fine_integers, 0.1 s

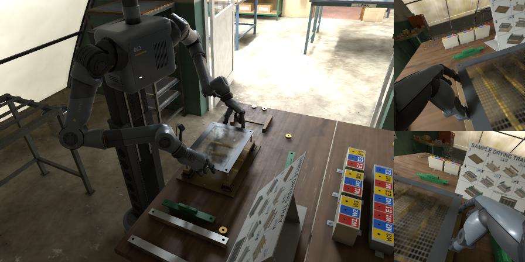R 423 -79 98, -6 36 -93, 100 9 -3, 48, tips 16 3 124, 28 90 126, 6 44 68, -13 41 60. L 358 256 95, 8 -36 -93, -96 -29 3, 49, tips 16 -2 125, 28 -91 126, 6 -44 67, -13 -41 59. Base. Camera 991 -745 893, -54 62 -57, 78 63 -6
42299,-7921,9756,-19151,-20795,-3383,4785,1585,286,12443,2752,9046,12602,560,4395,6788,-1331,4094,6012,35803,25608,9549,23032,-16973,4195,4927,1623,-204,12484,2760,-9139,12611,560,-4424,6703,-1337,-4136,5921,0,0,0

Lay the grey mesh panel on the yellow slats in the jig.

42318,-7871,9798,-19126,-20805,-3387,5322,1684,-126,12446,2743,9309,12615,560,4394,6845,-1331,4147,6118,35928,25532,9644,23023,-16987,4200,5396,1675,192,12381,2804,-9420,12554,560,-4424,6957,-1336,-4081,6183,2,0,-4
